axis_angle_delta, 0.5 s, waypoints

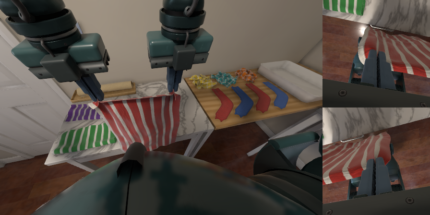R 323 -90 1177, 8 0 -100, 0 -100 0, 2. L 326 98 1178, 9 -1 -100, -1 -100 1, 2. Base. Head -11 49. Camera 106 -15 1353, 65 -13 -75, -20 -98 0

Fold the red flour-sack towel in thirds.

right position: 5.0 -0.1 -5.0; rotation: -0.08 0.08 0.99 0.4; gripper: 0.4
left position: 5.0 -0.1 -4.9; rotation: 0.95 -0.32 -0.05 0.3; gripper: 0.3
base: 0.0 0.0 0.0
